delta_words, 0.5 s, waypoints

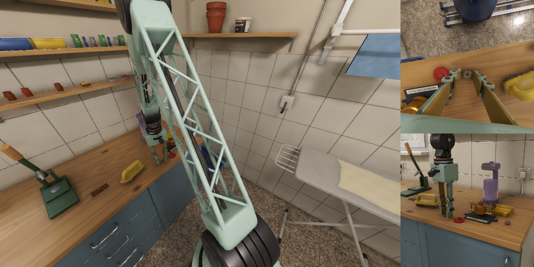R -271 686 654, 1 100 -1, -83 0 -56, 40. Base. Camera 713, 0 58 81, 100 0 0

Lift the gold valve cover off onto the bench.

R up 11 tipaway 1 tipleft 1 open 1 B500500500
